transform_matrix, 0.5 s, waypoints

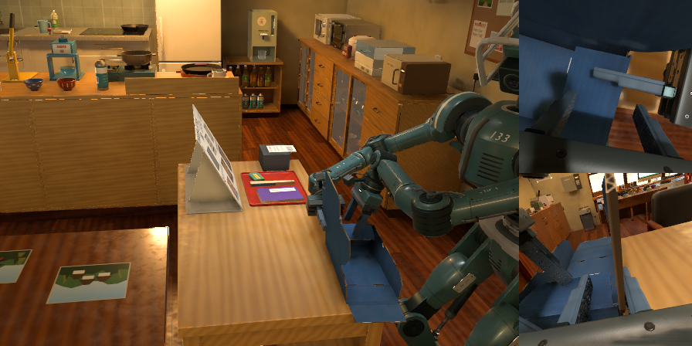R 478 -92 157, 4 98 -20, 100 -4 0, 36. L 414 -100 155, 34 -1 -94, -2 -100 1, 74. Base. Camera 882 1077 847, -14 -91 -40, -99 15 3
right matrix: 0.006 0.999 0.036 0.478 0.196 -0.036 0.980 -0.092 0.981 0.001 -0.196 0.157; gripper: 0.036
left matrix: 0.941 -0.022 0.337 0.414 -0.018 -1.000 -0.012 -0.100 0.337 0.006 -0.941 0.155; gripper: 0.074
base: 0.000 0.000 0.000

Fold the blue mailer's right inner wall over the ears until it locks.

right matrix: 0.011 0.998 0.059 0.471 0.194 -0.060 0.979 -0.116 0.981 0.000 -0.195 0.165
left matrix: 0.940 -0.052 0.337 0.411 -0.047 -0.999 -0.023 -0.102 0.338 0.006 -0.941 0.132; gripper: 0.056
